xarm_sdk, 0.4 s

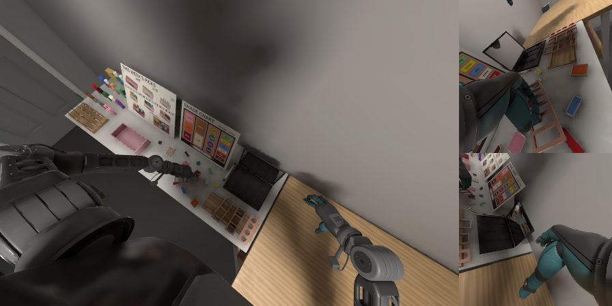R 379 -233 263, 0 1 -100, 70 71 1, 96, tips 15 -12 123, 21 106 124, 4 106 125, -13 107 122. L 225 333 37, 3 -5 -100, -56 83 -5, 0, tips 18 -37 106, 19 -53 108, 6 -44 68, -10 -40 59. Base. Head 35 69. Camera 206 32 896, 30 21 -93, 57 -82 0
right.set_servo_cartesian([378.6, -232.8, 263.3, 179.5, -0.3, 135.2])
right.set_gripper_position(850)
right.move_thumb(15.0, -12.1, 123.1)
right.move_index(21.1, 105.7, 124.2)
right.move_middle(4.0, 106.4, 125.3)
right.move_ring(-12.5, 106.7, 121.6)
left.set_servo_cartesian([224.7, 332.7, 36.7, -176.9, -0.4, -146.0])
left.set_gripper_position(0)
left.move_thumb(17.8, -36.9, 105.8)
left.move_index(19.2, -53.2, 107.9)
left.move_middle(6.5, -44.0, 67.5)
left.move_ring(-9.6, -40.1, 59.4)
base.move(0.0, 0.0, 0.0)
head.move(34.9, 68.8)

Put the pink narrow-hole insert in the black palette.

right.set_servo_cartesian([378.8, -233.1, 263.7, 179.5, -0.3, 135.2])
right.move_thumb(14.9, -12.0, 123.1)
right.move_index(21.1, 105.6, 124.2)
right.move_ring(-12.6, 106.7, 121.6)
left.set_servo_cartesian([237.6, 301.7, 41.6, -176.7, -0.6, -142.0])
left.move_thumb(18.7, -42.3, 103.1)
left.move_index(19.5, -49.3, 105.4)
left.move_middle(6.5, -44.0, 64.1)
left.move_ring(-9.6, -41.1, 57.4)
base.move(0.0, -0.2, 0.0)
